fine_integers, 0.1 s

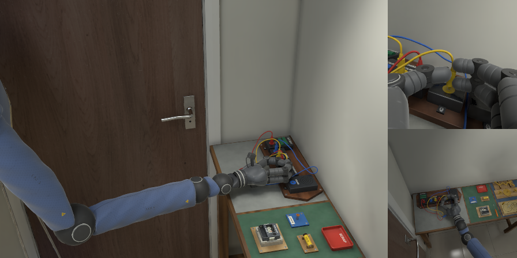R 1046 -141 66, 100 5 0, 5 -99 15, 0, tips 0 -13 159, 15 9 161, -15 10 161. Base. Camera 309 -1303 1092, 27 80 -54, 94 -34 -4
104606,-14063,6560,21655,2231,21688,35,0,-1299,15885,1517,922,16053,-1517,1049,16085,0,0,0

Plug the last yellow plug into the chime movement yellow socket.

104579,-14037,6238,21690,2237,21658,0,0,801,14385,1517,-775,14954,-1517,-851,14885,1,2,1
